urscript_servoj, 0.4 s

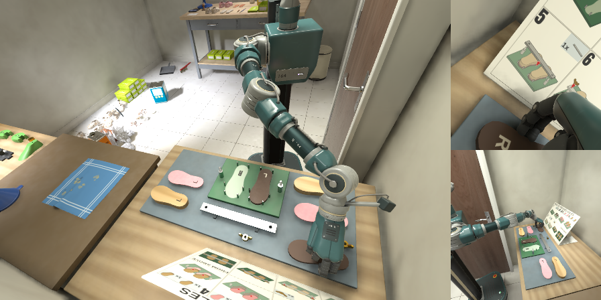R joints 89 -1 -113 34 74 -57 68, 776 -6 27, 0 0 -100, 94 -34 0, 40, tips 15 14 124, 23 69 125, 6 70 125, -10 41 62, -21 39 56. Torso joints 611. Base. Camera 976 -195 647, -71 -10 -70, -2 99 -12
servoj([1.5456, -0.0183, -1.9713, 0.5989, 1.2834, -0.9961, 1.1790])
rq_move(148)
set_thumb([0.015, 0.014, 0.124])
set_index([0.023, 0.069, 0.125])
set_middle([0.006, 0.070, 0.125])
set_ring([-0.010, 0.041, 0.062])
set_little([-0.021, 0.039, 0.056])
set_torso([0.611])
set_base([0.000, 0.000, 0.0000])

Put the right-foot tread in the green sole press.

servoj([1.7148, 0.2468, -1.9268, 1.0349, 1.2844, -0.9740, 1.0709])
rq_move(188)
set_thumb([0.017, 0.037, 0.121])
set_index([0.022, 0.059, 0.123])
set_middle([0.006, 0.060, 0.122])
set_ring([-0.010, 0.041, 0.057])
set_little([-0.021, 0.039, 0.053])
